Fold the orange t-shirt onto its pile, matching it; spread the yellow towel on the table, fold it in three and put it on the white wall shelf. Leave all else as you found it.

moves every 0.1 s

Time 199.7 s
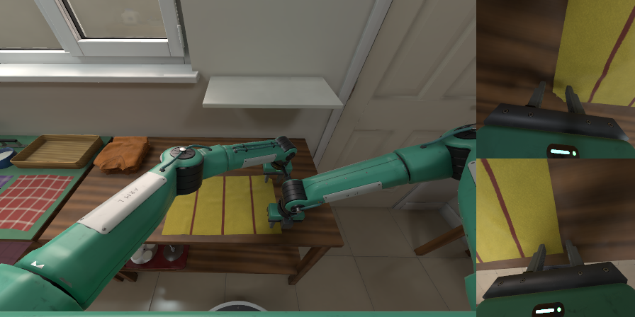C545 R538663326494600505600506500042e620559314 L538662380494599510400494499042e466582325 E500545

hold
hold
hold
R499501499 L498500498
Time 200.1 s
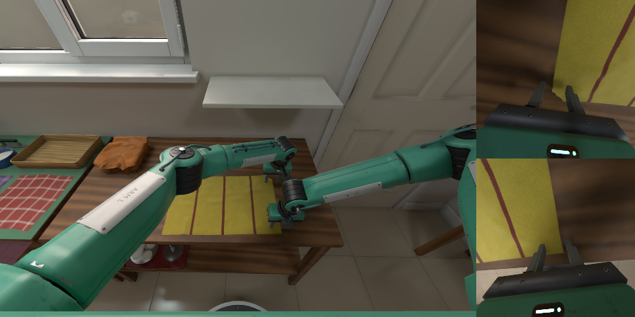C545 R538663326494600505600506500042e620559314 L537662380494599510400494499042e466582325 E500545

R500503499 L497503498
R500506499 L496505497
R500507499 L496506497
R499506498 L497505498
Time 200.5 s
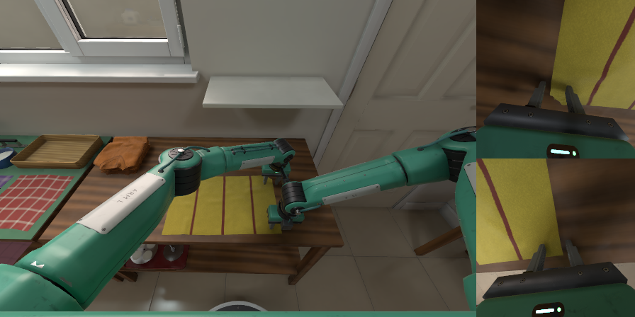C545 R538666326494600505600506500042e619561314 L536665379494599510400494499042e465583325 E500545

R499504498501500500495 L498504498500500500495
R498504498 L498502498
R496504498500500501493 L497502498500500500491
R494503498 L495502498
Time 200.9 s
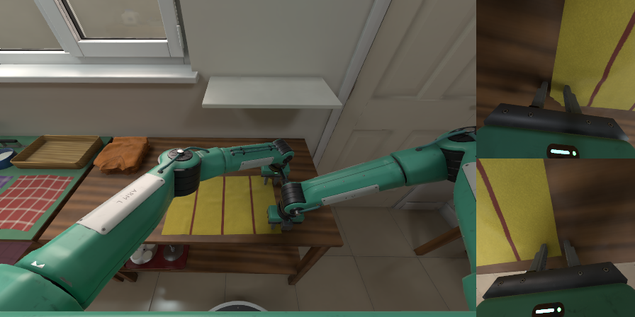C545 R538666326496600506600504500035e618561315 L536665380494599511400494499034e464584326 E500545

R492503498499500502493 L494502499500500500495
R491503498 L493502499
R492503499500500502494 L492501499499500501494
R491503499 L492501499
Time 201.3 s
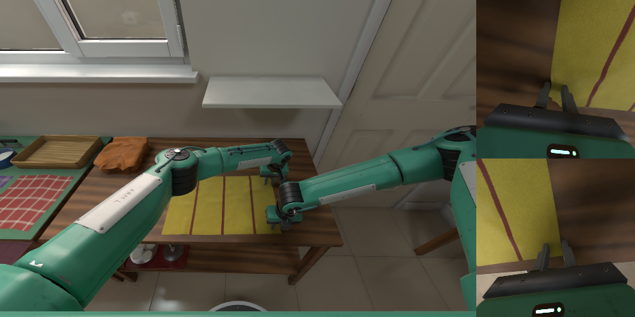C545 R537666326496600505600504500026e617561316 L535665380495599510400495499024e462584326 E500545

R491503499500500502490 L493501499500500501493e501498501
R492503499500500503490 L494501500
R495503499500500502497 L495501500500500501496
R496503499 L495501500
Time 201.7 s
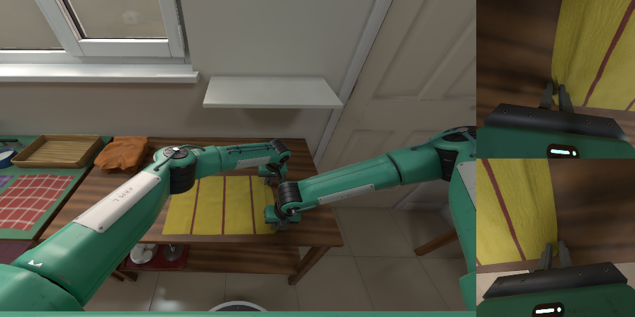C545 R536666326495600505600505500014e617562316 L533665380494599510400494499013e461583327 E500545

R495503499501500501493 L496501499500500500493
R493503499501500501493 L494501499500500500493
R494503498500500500495 L494501499500500500495
R496503498 L495501500
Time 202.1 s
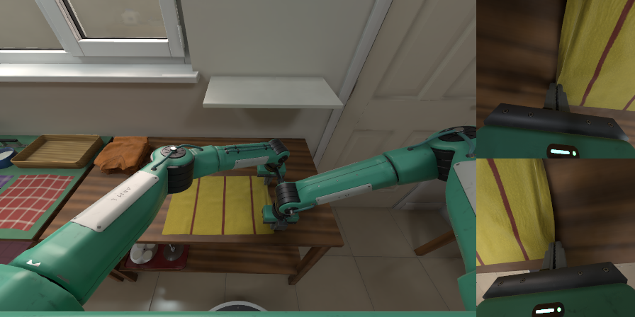C545 R534666326494600506600506500002e616562317 L532665379494599510400494499003e460583327 E500545

hold
hold
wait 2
R498496499e495494503 L497495500
R496489499500500498500e495491504 L495488500500500499500
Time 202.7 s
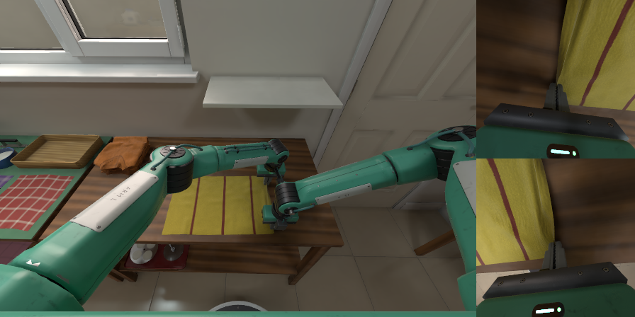C545 R534666326494600505600506500002e615561317 L532665379494599510400494499003e459583328 E500545

R494484499e492489505 L494483500500500497500
R493482498500500497500e493489505 L493482498500500497500
R492482498500500497500 L492482498500500497500
R490481498500500497500 L491481499500500497500
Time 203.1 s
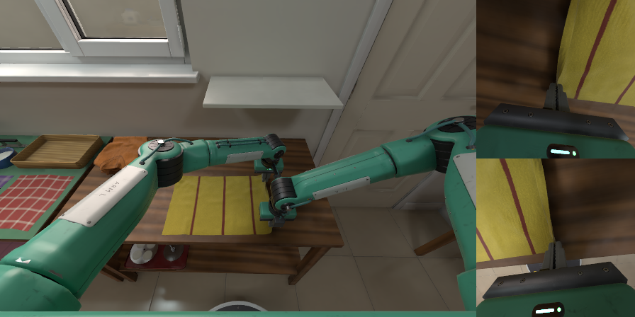C545 R531659326498600505600502500002e613557319 L529658379498599510400498500003e452579329 E500545

R487482499500500496500 L488482499500500497500
R485481499500500496500 L485481499500500496500
R482481499500500496500 L483481499500500496500
R480481498500500496500 L481481499500500496500
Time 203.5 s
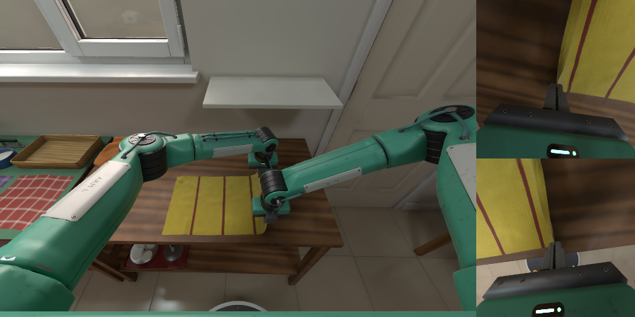C545 R527652326502600505600498500002e606553322 L524651379502599510400502500003e442576331 E500545

R478483498500500496500e474490511 L479483499500500496500
R476484498500500496500e470489511 L477484499500500496500e471493501
R474486498500500496500 L475486499499500496500e470494499
R472488499500500495500 L473487499499500495500e467496497
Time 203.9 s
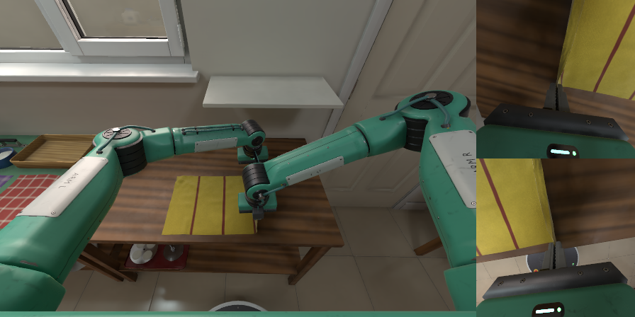C545 R516644325509599505600491500002e594548327 L515643379509599510400509500003e429572332 E500545

R471491498500500496500 L472492499500499495500e466500495
R470493498500500496500 L471494499500499496500e468500494
R471497498500500496500 L471497499500500496500e470503493
R470500498500500496500 L472500499500500496500e469504491
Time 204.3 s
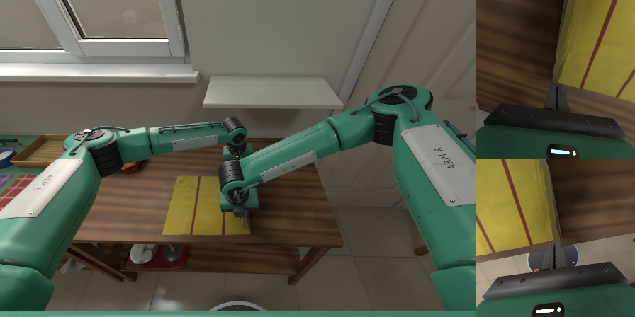C545 R506642325514599505599486501002e580548331 L504641379514598510401514499003e415572330 E500545

R471503498500500495500 L472504499500500495500e471505491
R472505498500500495500 L474506499500500495500e475506491
R474509498500500496500 L474508500500500496500
R476511498500500497500 L476510499500500496500
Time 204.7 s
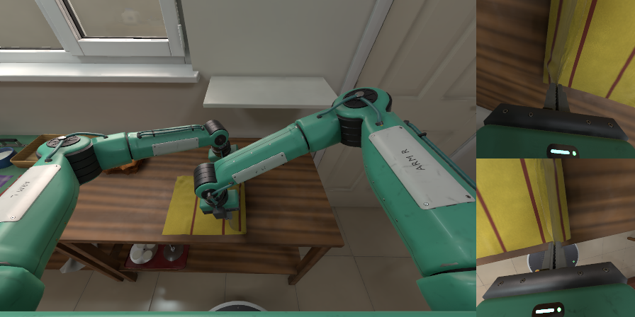C545 R493644325522598505598478501002e564550332 L492643379521597510402522499003e403574325 E500545

R479513498500500496500 L479513499500500496500
R481514499500500496500 L482515499500500496500
R484516498500500496500 L484515500500500496500
R486516499500500497500 L486516499500500496500
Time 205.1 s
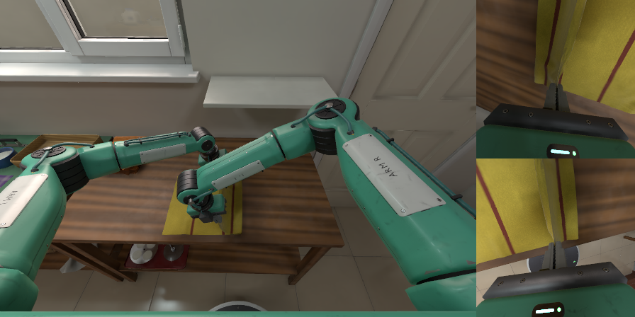C545 R484650325527596504596473501002e552556332 L483650379527596509404527499003e396578321 E500545

R489516499500500497500 L489515499501500497500
R491516499500500497500 L492515499501500497500
R493516499 L493515500500500497500
R494515499501500498500 L494515500500500497500
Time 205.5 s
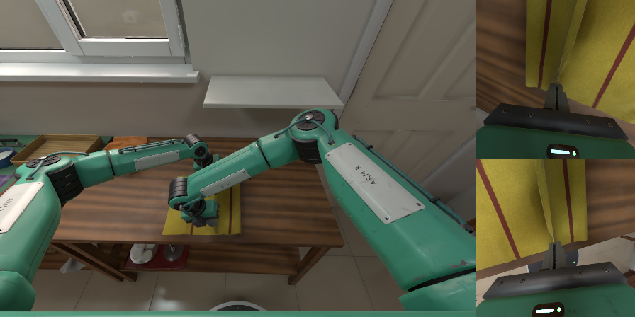C545 R480657325531595504595469501002e544561330 L479656379532594509405532499003e392583318 E500545

R496513499501500498500 L496513500
R498511498500500498500 L498511499500500498500
R500506498 L500505499
L500501499
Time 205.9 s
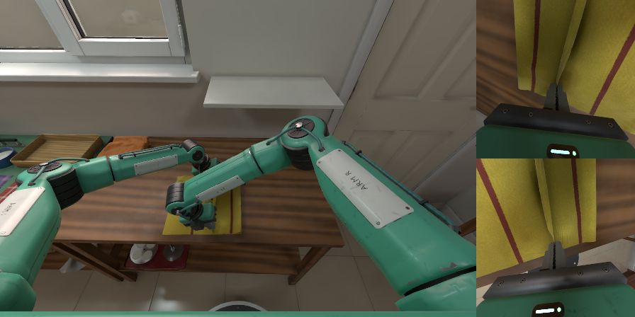C545 R478662325534594505594466500002e541565329 L478661379534594509406534499003e391586316 E500545

hold
R501499499
R501499499500500500518 L501499500501499500517
hold
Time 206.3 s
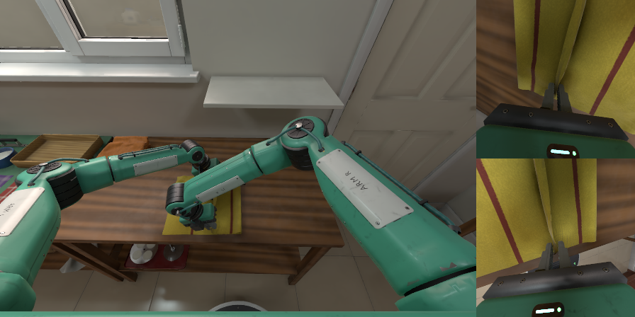C545 R478662325534594505594466501020e541565329 L478661379534593510406535499018e391586316 E500545

hold
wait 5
L502499499
R502500500 L503499499
hold
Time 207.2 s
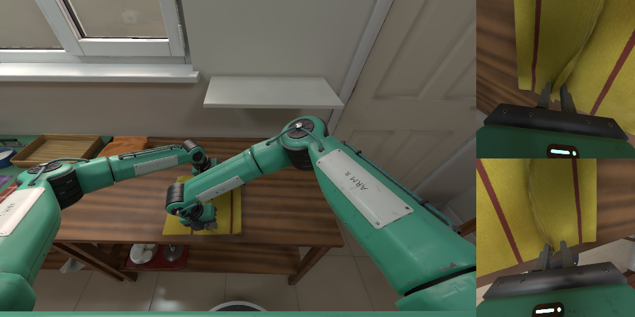C545 R478662325534594505594466501020e541565329 L478661379534593510406535499020e391586316 E500545

hold
hold
R498499499 L498499499
R496499499 L496499499
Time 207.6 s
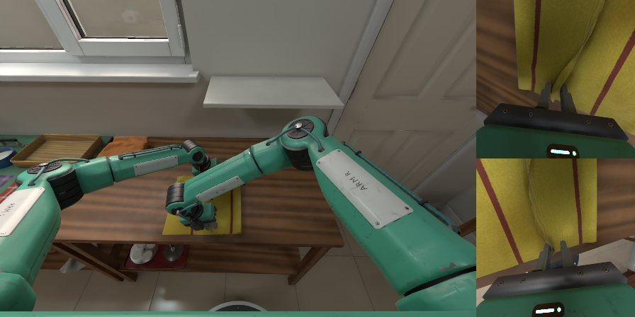C545 R478662325534594505594466501020e541565329 L477661379534593510406534499020e391586316 E500545

R492499499 L493499499
R490498499 L490499499
R487498499 L487499499e494496498
R486499499500500500503 L486498499500501500503
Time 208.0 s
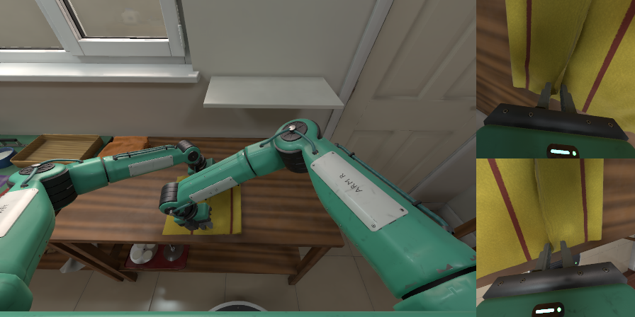C545 R473662325534594504594466501020e537566328 L473661379534593510406535499021e389585315 E500545

R485499499 L485498499
R486499499500500500505e489509495 L485499499500500501503
R486497499501500503500e494510497 L486498500500500503500
R485496500501500505504e500504499 L485496501500500505504
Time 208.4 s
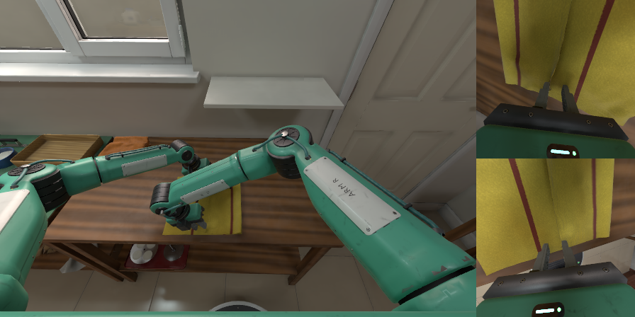C545 R467662325532595505595468500030e533569327 L467661379532594510405532499030e385584313 E500545

R484495500500500507500 L483494501500500507500
R482493500500500507504 L481492502500500507504
R482491499500500507500 L481491502500500507500
R483491499500500507504 L481491502500500507504
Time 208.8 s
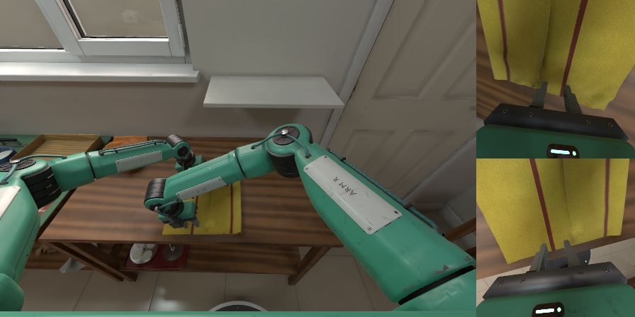C545 R459659326523597505597477500038e532568326 L459658380523597510403523499038e383580313 E500545

R484491500500500507500 L483491502500500507500
R486491500501500507504 L485492502500500507504
R490493499501500507500 L489494502500500507500
R493495499500500507500 L493495501500500507500
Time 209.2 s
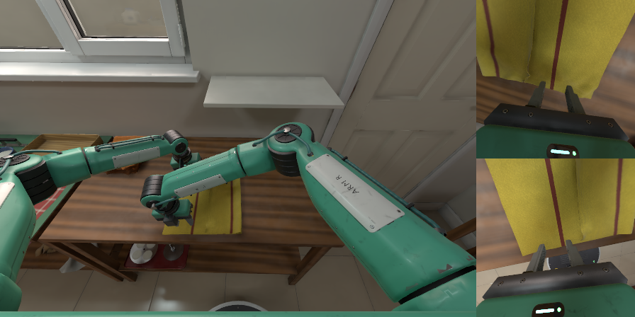C545 R454656326513599505599487500042e533567327 L453655382513599510401513499042e382577314 E500545

L497497500
hold
hold
hold
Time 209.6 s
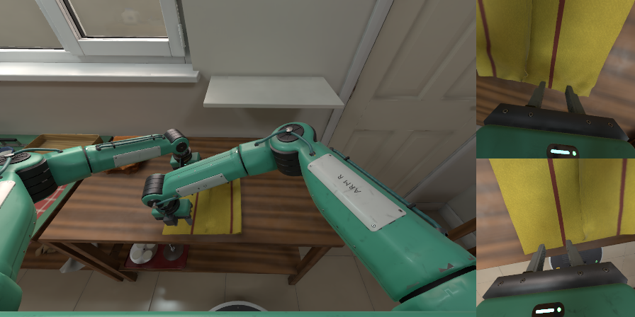C545 R453656326511599505599489500042e534567327 L452655382511599510401511499042e383576314 E500545

B500501500
R501499499 B500510500
B500524500
B500537500
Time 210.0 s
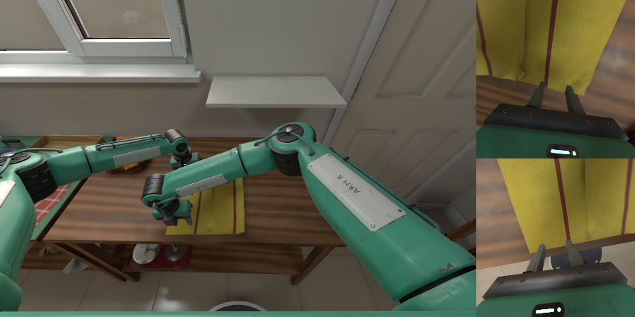C545 R452655326510599505599490500042e531567327 L451655382510599510401510499042e380576314 E500545

B500541500
B500534500
B500517500
hold
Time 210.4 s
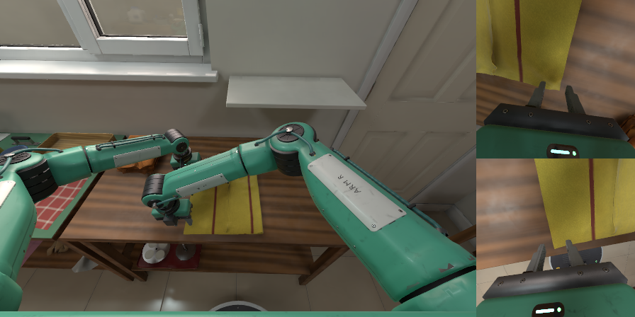C545 R455656326512599505599488500042e537567327 L453655382512599510401512499042e386576314 E500545

hold
hold
hold
hold
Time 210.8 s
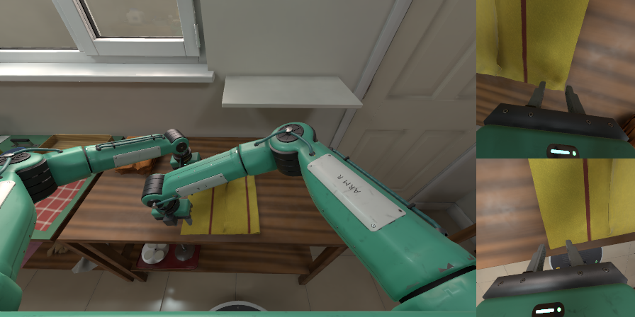C545 R453656326511599505599489500042e534567327 L452655382511599510401511499042e383576314 E500545

hold
hold
hold
hold
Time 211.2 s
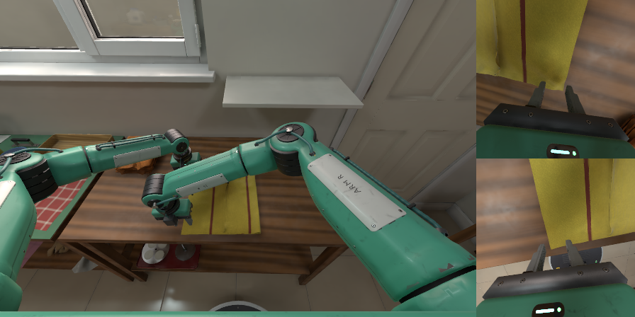C545 R453656326511599505599489500042e534567327 L452655382511599510401511499042e383576314 E500545

hold
R500501499 L500501499
R501504499500500501500 L500504499500500501500
R501508499500500502500 L500507499500500502500
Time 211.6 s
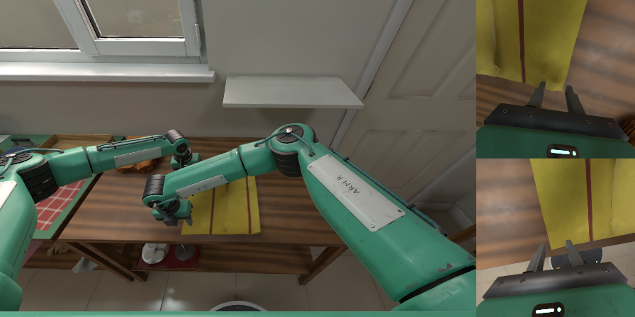C545 R453657326510599505599490500042e534568327 L452656382510599510401510499042e383576314 E500545

R501510499 L500510500
R501512498500500501500 L500512500501500502500
R500513498500500501500 L499513500
R501513498500500502500 L499513499500500501500
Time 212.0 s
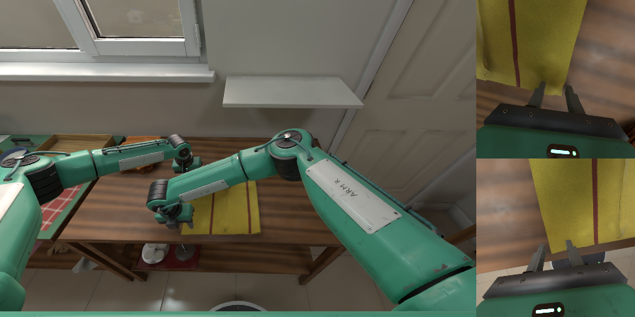C545 R453662325508600505600491500042e534571327 L451662382508599510400508499042e385578315 E500545

R501512499 L499511500500500501500
R501509500501500502500 L500508500500500502500
R501506499501500501495 L500505499500500502496
R502503499500500501500 L501505499
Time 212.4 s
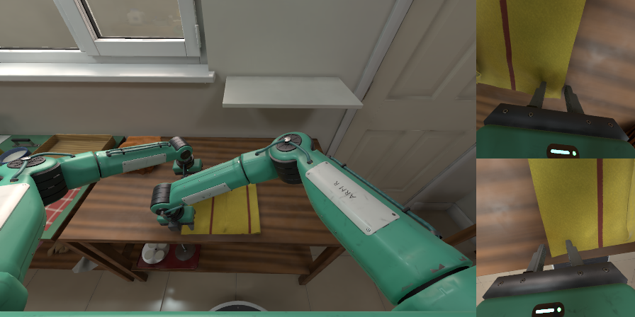C545 R452665326506600506600494500038e535573327 L450664383505599510400505499038e386580316 E500545

R503503499499499500491 L504505499500500499494
R505503499 L505504499
R506503499500500499495 L508504499500500499494
R507503499 L509504499
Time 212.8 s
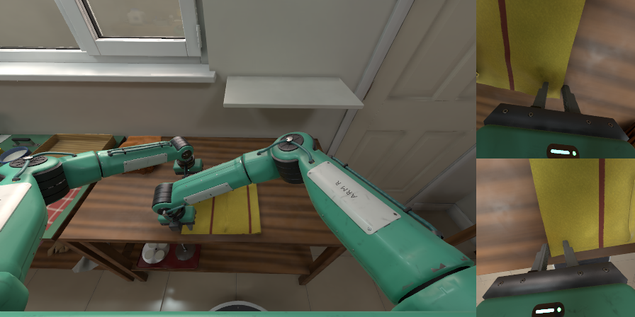C545 R453666326505600505600495500030e536574327 L451664383504599510400504498030e387580316 E500545

R508502499500500498490 L509504499501501498494
R509502499 L510504499
R507502499500500499497 L510504499500500497490
R506502500 L510504499500500497490
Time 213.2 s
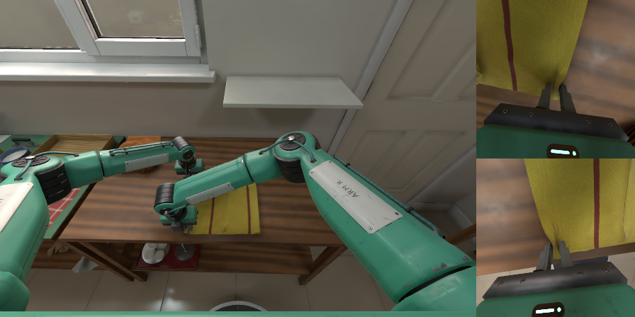C545 R455666326505600505600495500017e537573328 L452664383504599510400504499018e388580317 E500545

R506502500500499499496 L509504498500500498495
R505502500 L509504498
R505502500500500500494 L509504498500501498492
R506502500500500500494 L509504498500501498493
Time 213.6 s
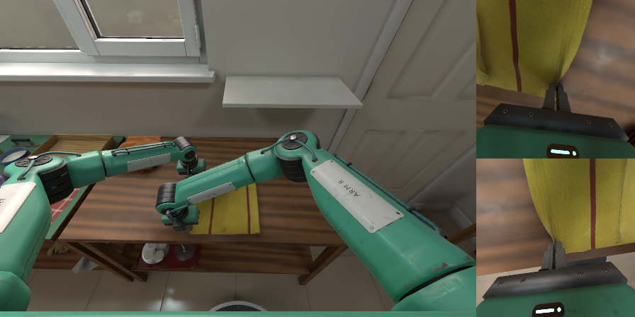C545 R456665326506600505600494500003e538573328 L454664383505599510400505500005e388580317 E500545

R506503499500500500495 L506504498500500499495
hold
hold
hold
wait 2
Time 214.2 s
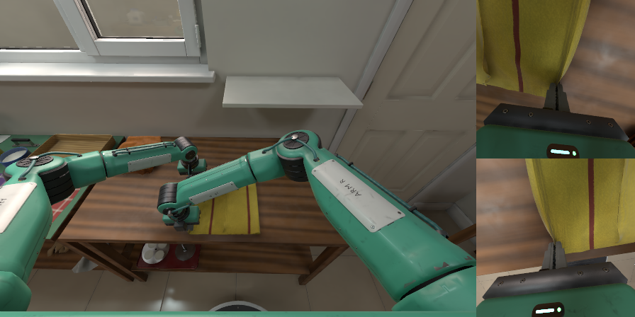C545 R457665326506600505600494501002e539573328 L455664383506599510400506499003e389581317 E500545

R503495499 L502496498500500501500
R505488499500500501500 L504489498500500502500
R506483500501500503500 L506483500500500502500
R507482499500500503500 L508481499500500502500
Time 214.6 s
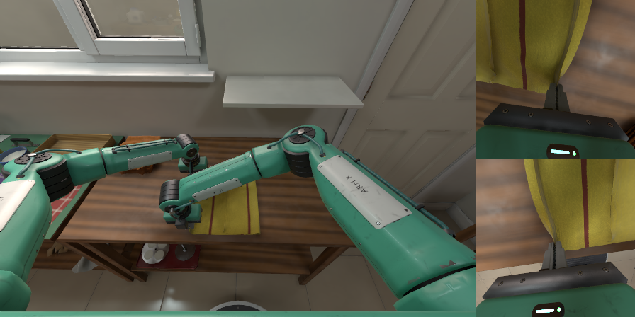C545 R459661325503600506600497501002e542570329 L456660382504599510400504499003e389579317 E500545

R508482498500500503500 L509480499500500503500e507488507
R510481500500500503500 L510481499500500504500
R513480500500500503500 L512480500500500504500
R515480500500500503500 L515481499500500504500
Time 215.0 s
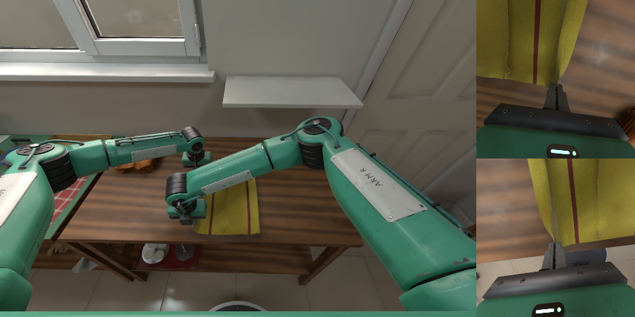C545 R463653325499600505600501500002e549566331 L461652383499599510400499499003e392574320 E500545

R517480499500500504500 L518480499500500504500
R519481499500500504500 L520480498500500504500
R523482499500500504500 L522481499500500504500
R525483499500500504500 L525483500500500504500
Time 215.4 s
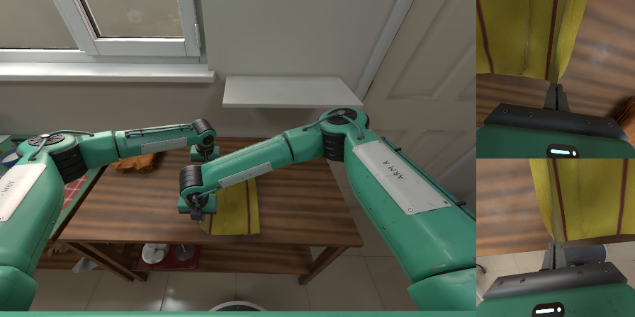C545 R471646325494600506600506501002e560561332 L469645382494599510400494499003e398571324 E500545

R526485500500500504500 L527486499500500505500
R528487500500500504500e536491499 L529487499500500505500
R529491500500500505500e537494497 L530490499501500505500
R531494500500500505500e539497495 L531493499501500504500
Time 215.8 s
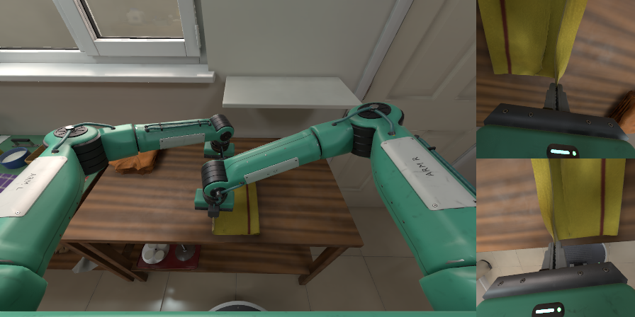C545 R483642326487599506599513500002e575558332 L481641382487599511401487499003e410569329 E500545

R531497499500500504500e539498494 L531496500500500504500
R530500499500500504500 L530499500500500504500
R529503500500500504500 L529503499500500505500
R529505500500500504500 L529505499501500504500
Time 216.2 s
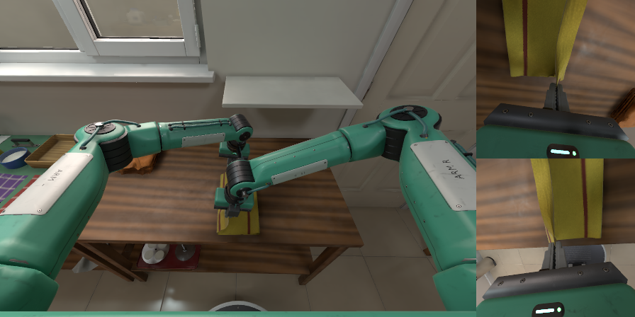C545 R495642326481598506598519500002e591557328 L493641383481598510402481499003e424568332 E500545

R527508499500500504500 L528508499501500504500e538504504
R525510499500500504500 L525510499501500504500e535504502
R522513500500500504500 L522512499500501504500
R520515500500500504500 L520514499500501504500
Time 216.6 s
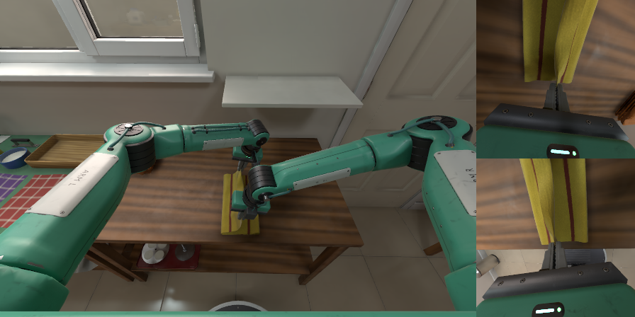C545 R504645326476597506597524500002e604560323 L502645383476596511403476499003e438570333 E500545

R517516500500500504500 L517515499501500504500
R515516499500500504500e518508490 L515516499501500504500
R513516499500500503500e514509491 L512516499500500503500
R510516499500500503500e512510492 L510515499500500503500
